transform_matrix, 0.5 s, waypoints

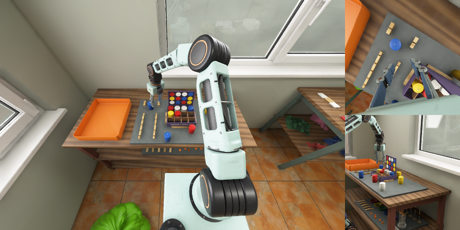R 594 254 133, 9 10 -99, 71 -70 -1, 55. Base. Head 0 52. Camera -5 135 736, 62 0 -78, 0 -100 0
matrix: 0.698 0.710 0.087 0.594 0.704 -0.704 0.097 0.254 0.130 -0.007 -0.992 0.133; gripper: 0.055
base: 0.000 0.000 0.000
head: 0.000 0.900

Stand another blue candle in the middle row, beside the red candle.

matrix: 0.696 0.711 0.096 0.628 0.704 -0.703 0.097 0.307 0.137 0.000 -0.991 0.120
